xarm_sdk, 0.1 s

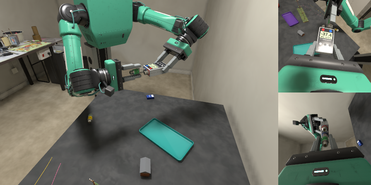R 638 -224 286, 25 97 -1, 13 -4 -99, 31. L 675 -129 290, -19 -72 -67, -97 25 0, 55. Camera 1036 -575 538, -62 56 -56, 66 75 1
right.set_servo_cartesian([637.7, -223.9, 285.6, -90.6, -7.7, -14.5])
right.set_gripper_position(236)
left.set_servo_cartesian([675.3, -128.6, 289.9, 179.7, -48.1, -104.4])
left.set_gripper_position(422)

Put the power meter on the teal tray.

right.set_servo_cartesian([637.0, -224.2, 285.8, -90.1, -17.0, -14.6])
right.set_gripper_position(26)
left.set_servo_cartesian([675.2, -128.5, 290.8, 179.6, -48.4, -104.3])
left.set_gripper_position(345)
